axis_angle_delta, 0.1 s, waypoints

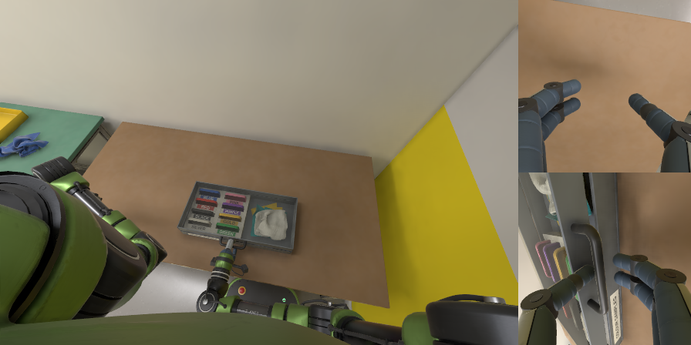R 273 158 908, 67 1 -74, -74 -1 -67, 20, tips 0 -19 145, 12 18 147, -12 18 147. L 295 712 1052, 0 0 -100, -5 100 0, 54, tips 0 36 145, 12 -35 147, -12 -35 146. Base. Camera 99 16 1784, 52 10 -85, 19 -98 0

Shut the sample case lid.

right position: -1.1 0.0 1.2; rotation: -0.07 1.00 0.00 0.9; gripper: 2.0; thumb: 0.0 0.0 0.0; index: 0.0 0.0 0.0; middle: 0.0 0.0 0.0
left position: 0.1 0.1 -0.1; rotation: 0.26 -0.02 -0.97 0.7; gripper: 5.4; thumb: 0.0 -0.1 0.0; index: 0.0 0.0 0.0; middle: 0.0 0.0 0.0
base: 0.0 0.0 0.0
